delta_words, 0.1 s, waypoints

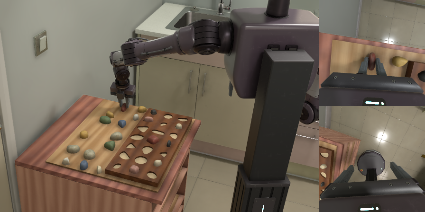R 428 932 1731, 0 100 0, 100 0 10, 110. L -112 1083 1837, 6 97 24, 97 0 -25, 22. Base. Camera 1915, 3 51 86, 100 -5 0

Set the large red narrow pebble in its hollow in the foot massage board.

R right 0 tipaway 0 L right 3 up 23 near 5 tipaway 0 close 6 B499500500
